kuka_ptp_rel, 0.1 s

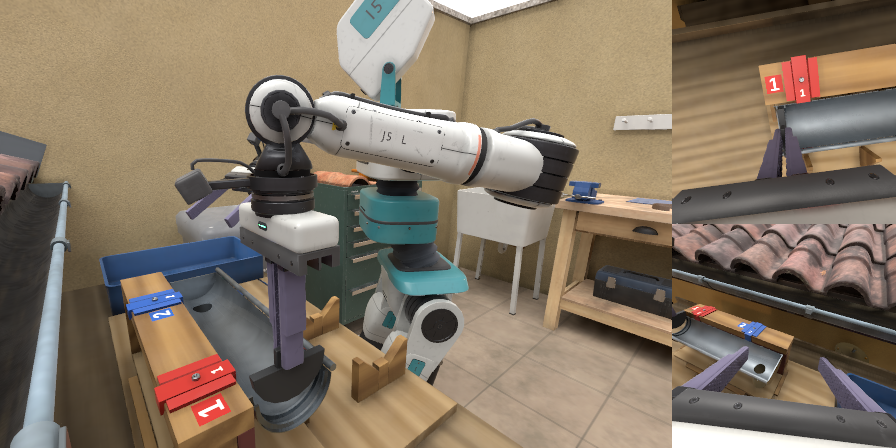R joints 100 8 -105 101 -143 39 -103, 513 199 279, 54 68 -50, 78 -63 -1, 128. L joints 126 98 -115 92 85 -101 -152, 324 598 207, -1 1 -100, 54 -84 -1, 7. Torso joints 369. Base. Camera 302 930 438, -9 -97 -24, -100 9 1

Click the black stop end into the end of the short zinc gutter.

R: PTP_REL {A1 -2.23, A2 -2.53, A3 -0.37, A4 -4.37, A5 -1.09, A6 -1.60, A7 -0.19}
R: GRIP(88.0)
L: GRIP(0.4)
